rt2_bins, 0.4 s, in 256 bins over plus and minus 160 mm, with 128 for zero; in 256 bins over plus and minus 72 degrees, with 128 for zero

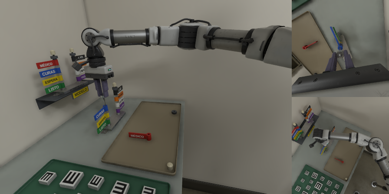R 822 260 171, 0 0 -100, 90 43 0, 22. Camera 256 467 381, 73 -57 -38, -63 -78 -5

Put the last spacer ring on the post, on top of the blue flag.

0 128 128 121 128 128 128 255
